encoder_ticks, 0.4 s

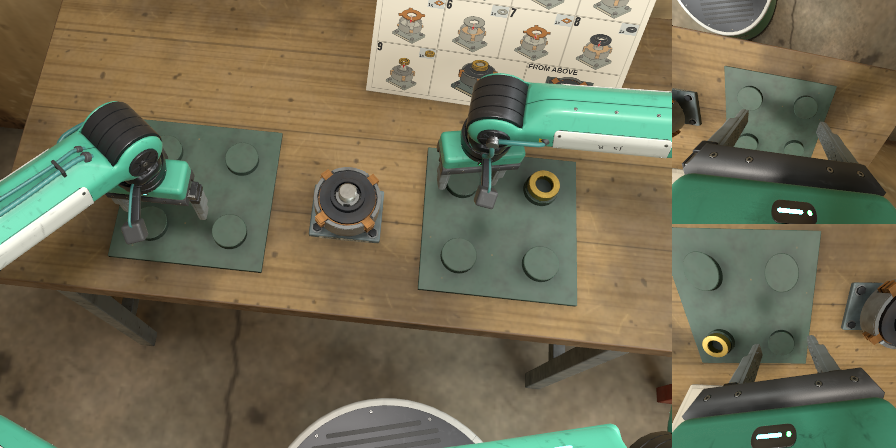R joints 101 41 -107 111 -86 77 -108, 534 -163 88, 0 1 -100, 6 100 1, 67. L joints 107 56 -109 111 97 -82 38, 539 292 122, -1 0 -100, 25 97 0, 102. Torso joints 589. Camera 144 94 1049, 34 -5 -94, -14 -99 0
3197,2509,828,3314,1073,2928,822,67,3262,2689,803,3315,3149,1119,2483,102,589

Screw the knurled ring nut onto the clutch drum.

3184,2644,807,3334,1037,2930,580,67,3263,2689,803,3315,3150,1118,2483,102,589
